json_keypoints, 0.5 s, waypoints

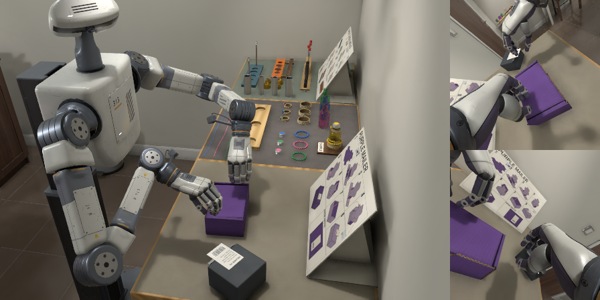R 410 -117 953, 38 -12 -92, 92 -3 39, 28, tips 15 25 124, 21 68 126, 4 68 125, -13 69 121, -27 71 109. L 450 70 939, 0 -2 -100, -7 100 -2, 14, tips 15 -33 124, 21 -63 125, 4 -62 125, -12 -64 122, -27 -66 110. Base. Camera 674 -1061 1765, -19 83 -53, 98 20 -3
{"right": {"points": [363.9, -102.7, 1062.8, 387.7, -115.9, 943.5, 431.7, -117.5, 962.0], "thumb": [15.5, 25.3, 124.5], "index": [20.8, 67.9, 125.6], "middle": [4.0, 68.3, 125.5], "ring": [-12.7, 69.0, 121.4], "little": [-27.2, 70.9, 109.2]}, "left": {"points": [450.3, 73.0, 1059.2, 449.0, 87.2, 938.9, 451.4, 52.9, 939.7], "thumb": [15.0, -33.2, 123.8], "index": [21.1, -62.9, 125.1], "middle": [4.1, -62.3, 125.1], "ring": [-12.2, -63.8, 121.9], "little": [-27.5, -66.3, 109.6]}, "base": [0.0, 0.0, 0.000]}

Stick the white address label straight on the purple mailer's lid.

{"right": {"points": [330.1, -120.7, 1040.0, 381.0, -147.5, 932.0, 416.3, -158.8, 962.0], "thumb": [15.4, 24.9, 124.2], "index": [20.7, 68.0, 125.7], "middle": [4.0, 67.7, 125.0], "ring": [-12.7, 69.6, 121.4], "little": [-27.2, 70.7, 109.2]}, "left": {"points": [450.9, 72.9, 1058.9, 449.2, 88.9, 938.4, 451.9, 51.1, 939.4], "thumb": [14.7, -30.2, 124.5], "index": [21.3, -63.5, 125.2], "middle": [4.1, -62.7, 125.2], "ring": [-12.2, -63.7, 121.9], "little": [-27.5, -66.1, 109.6]}, "base": [-0.1, 0.0, 0.000]}
